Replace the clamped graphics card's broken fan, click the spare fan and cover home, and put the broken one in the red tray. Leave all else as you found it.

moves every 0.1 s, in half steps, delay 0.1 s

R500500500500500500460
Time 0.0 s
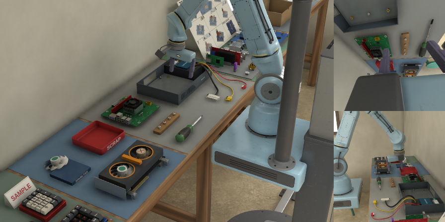C531 R502717677487599496588510453072e553610640

R497498493500498500460
R495494482502494499460
R491488460504484500463
R485482437509476501500
R478478420511470500500
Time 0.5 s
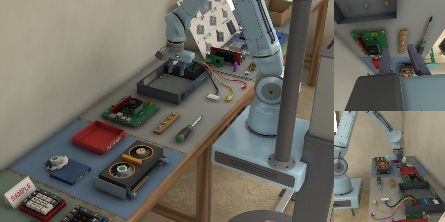C531 R500715669487599498592511463026e556608636

R475476411511468500500
R476476409511466500500
R476474409511466500500
R477476410509466501500
R475474411509466501500
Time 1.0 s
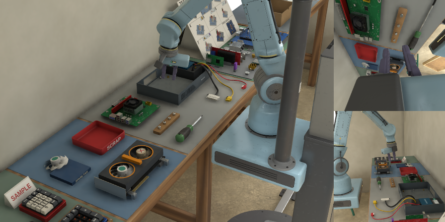C531 R493708644486599504599514495026e562606627

R476474409511464500500
R476474409511466500500
R474476409511466500500
R474476409511466500500
R474476409511466500500
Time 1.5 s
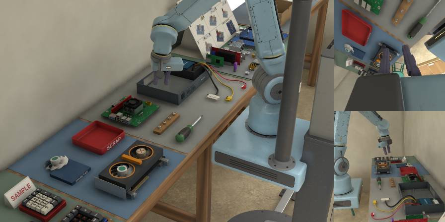C531 R487701619484598510595513529026e563606621

R476474409511466500500
R475474407511464500500
R474474409511464500500
R474474409511466500500
R474476409509466501500
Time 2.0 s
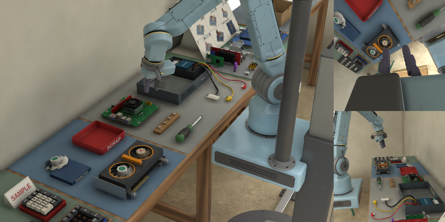C531 R480694594480597514580508559026e559608613

R474476409509466501500
R474474409511466500500
R474476409511466500500
R477478417509468501500
R482482434507476502500
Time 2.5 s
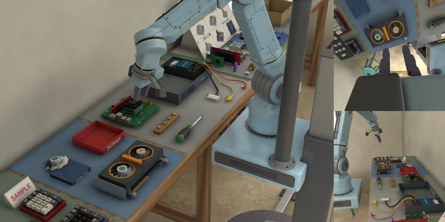C531 R474687569475595516557502582026e552612604

R487488456505484502500
R495494476503492501500
hold
hold
hold
R498504501
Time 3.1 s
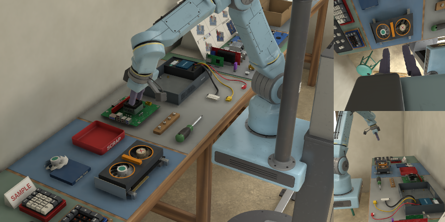C531 R473685563473595516551500586026e550614601

R498514501e503514497
R500528500e504528499
R502538499500498500500e502538499
R501546502e500540500
R500552500e497542499
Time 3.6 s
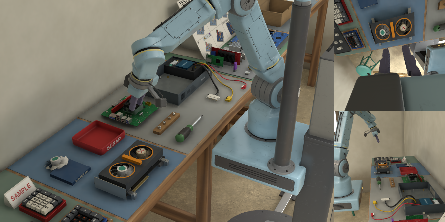C531 R472692563473595516551500586026e550621600

R500546500e497542499
R500540500e500542500
R500540500e500542500
R500540500e500540500
R500540500e500540500
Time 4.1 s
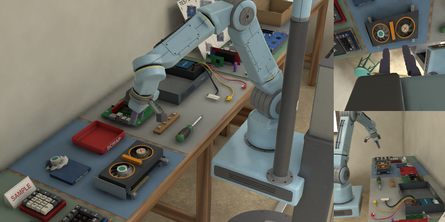C531 R472705563473595516551500586026e550633600

R500540500e500542500
R500542500e500542500
R500540500e500542500
R500540500e500542500
R500540500e500542500
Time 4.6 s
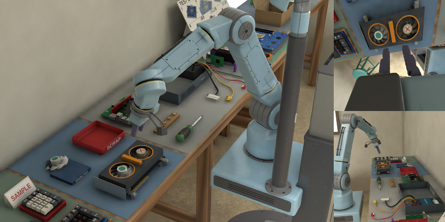C531 R472716563473595516551500586026e550644600

R500534500e503540501
R500522500e503532501
hold
hold
hold
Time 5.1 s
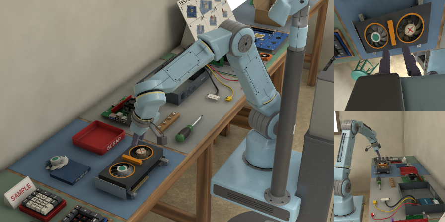C531 R472722563473595516551500586026e550651601

hold
hold
R496512501
R493528505499500498500
R486550508
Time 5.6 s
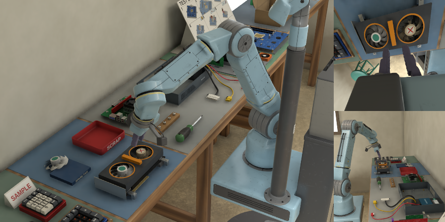C531 R472725563473595516551500586026e549651600

R480568510499500498500
R480570510499500496500
R485560510
R492540507
R498522507
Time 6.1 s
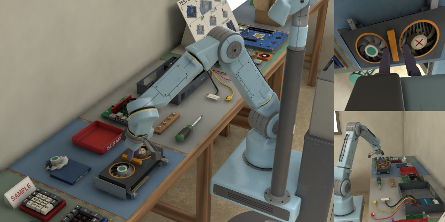C531 R467741566475596515551500586026e542655598

R502508506498500501500
hold
hold
R500500500500500500474
hold
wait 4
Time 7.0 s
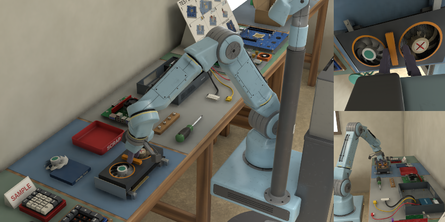C531 R468742566475596514551500586024e542655598

hold
hold
hold
hold
R500498500
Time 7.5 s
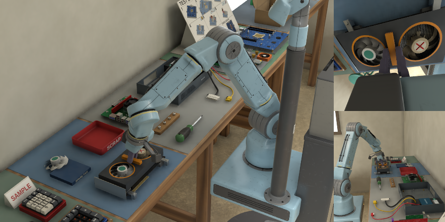C531 R468742566475596514551500586013e542655598

R500488500
R500476500
R500454500
R504438505502502499500
R517450521501510497500
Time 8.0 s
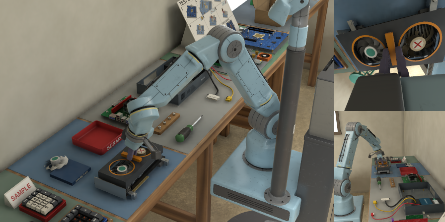C531 R468735566474596514551501586013e544653600

R532452544500518500500
R546470570500528500500
R556492586500534500500
R562502590500538500500
R564502591501538497500
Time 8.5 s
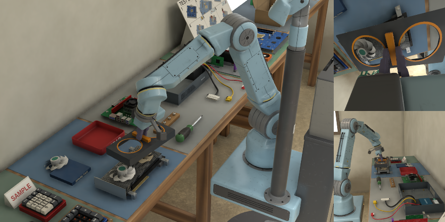C531 R478727583478596520569501572013e557646609

R563502592501538497500
R563502592500538500500
R564500591500538500500
R562500590501538497500
R562502590501538497500
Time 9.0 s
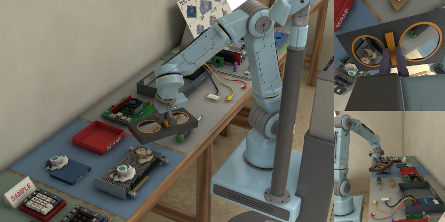C531 R496728608487596526590501543013e572641620

R562502590502536499500
R564500591500538500500
R562500590500538500500
R562502590502538499500
R562502590502538499500
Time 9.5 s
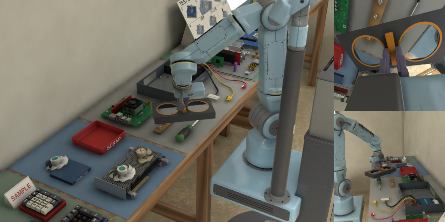C531 R512728633497596529600500509013e586639628

R564500589500538500500
R564500589500536500500
R561500588499536498500
R561502588501538497500e528504511
R556504581502536499500e521502509
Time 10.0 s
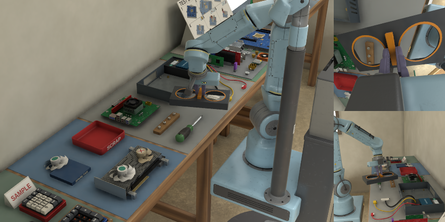C531 R529728658508596527597500474013e596640631

R550506571502530499500
R530516546500520500500
R513524523500510500500
R503516507
hold
